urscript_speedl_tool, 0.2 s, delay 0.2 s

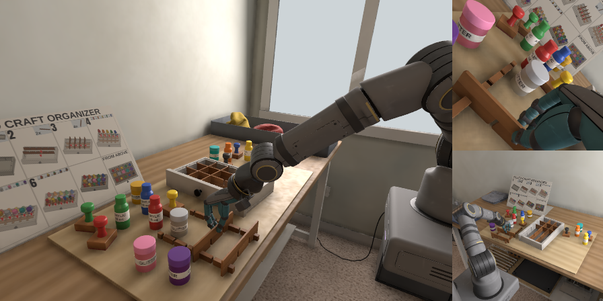R -8 376 532, 0 100 0, -86 0 52, 0, tips 13 33 105, 19 45 105, 2 45 105. Base. Camera 421, 1 32 95, 100 -4 0

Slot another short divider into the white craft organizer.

speedl(in_tool([0.002, 0.002, -0.078, 0.00, 0.00, 0.00]), a=5)
rq_move(255)
set_thumb([0.000, 0.000, 0.000])
set_index([0.000, 0.000, 0.000])
set_middle([0.000, 0.000, 0.000])
set_base([0.000, 0.000, 0.00])
